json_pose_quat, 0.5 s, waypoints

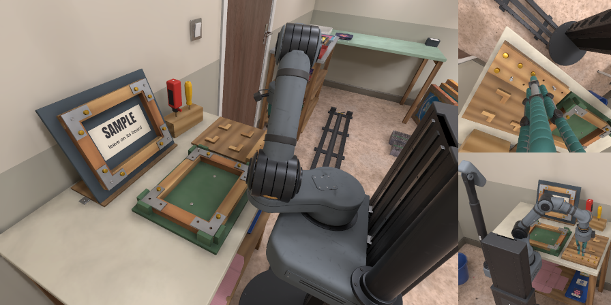R 299 -303 69, 1 1 -100, -98 17 -1, 21. Base. Camera 124 487 582, 32 -72 -62, -89 -46 7
{"arm": {"position": [0.299, -0.303, 0.069], "rotation": [0.005, -0.642, 0.766, 0.000], "gripper": 0.021}, "base": [0.000, 0.000, 0.000]}

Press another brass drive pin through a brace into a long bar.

{"arm": {"position": [0.286, -0.314, 0.053], "rotation": [-0.001, -0.643, 0.766, -0.001]}}
